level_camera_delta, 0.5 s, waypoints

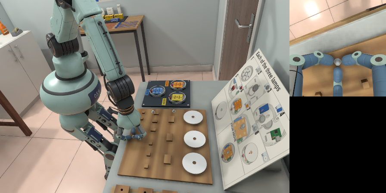R -134 607 520, -1 100 1, 87 0 49, 18, tips 0 -18 133, 15 8 133, -15 9 132. Base. Camera 617, -9 61 79, 99 14 0

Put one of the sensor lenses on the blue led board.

R500504500500499499501t500500499i500500500m500500500 B500500500
